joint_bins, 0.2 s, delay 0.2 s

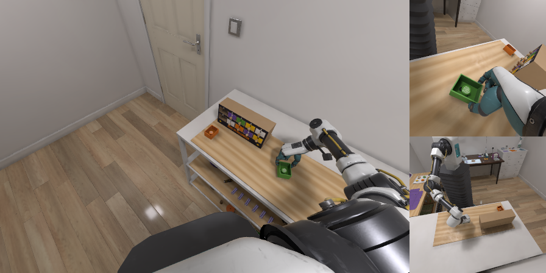R joints 2 55 65 95 -83 -80, 299 -513 48, -18 10 -98, 54 84 -1, 30, tips 15 15 124, 16 76 125, 7 44 68, -10 40 61, -21 40 55. Torso joints 449. Base. Camera 62 -31 745, 59 -19 -78, -31 -95 0

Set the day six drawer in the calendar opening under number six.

111 139 167 139 146 151 40 128 128 128 128 128 128 128 128 127 128 129 127 128 129 127 128 128 128 128
